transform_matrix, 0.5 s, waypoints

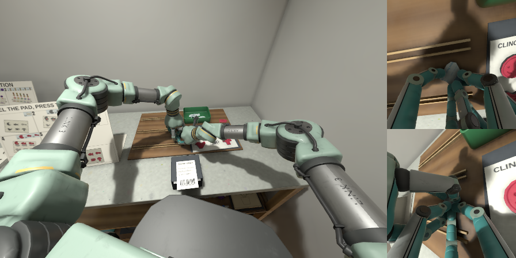R 561 243 28, 31 73 -61, -17 -59 -79, 0, tips 0 -9 146, 4 5 146, -6 4 146. L 567 264 25, 1 1 -100, 69 -73 0, 28, tips 0 22 146, 20 -11 146, -19 -10 146. Base. Camera 107 26 536, 71 21 -67, 28 -96 0
right matrix: 0.936 -0.168 0.309 0.561 -0.346 -0.594 0.726 0.243 0.061 -0.787 -0.614 0.028; gripper: 0.000; thumb: 0.000 -0.009 0.146; index: 0.004 0.005 0.146; middle: -0.006 0.004 0.146
left matrix: 0.727 0.686 0.009 0.567 0.686 -0.727 0.006 0.264 0.011 0.002 -1.000 0.025; gripper: 0.028; thumb: 0.000 0.022 0.146; index: 0.020 -0.011 0.146; middle: -0.019 -0.010 0.146
base: 0.000 0.000 0.000

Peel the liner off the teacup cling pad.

right matrix: 0.936 -0.164 0.312 0.561 -0.347 -0.586 0.733 0.244 0.063 -0.794 -0.605 0.031; gripper: 0.023; thumb: 0.000 0.012 0.132; index: -0.019 -0.011 0.124; middle: 0.020 -0.011 0.124
left matrix: 0.727 0.686 0.006 0.566 0.686 -0.727 0.003 0.264 0.006 0.002 -1.000 0.022; gripper: 0.013; thumb: 0.000 0.014 0.142; index: 0.008 -0.004 0.140; middle: -0.008 -0.005 0.140
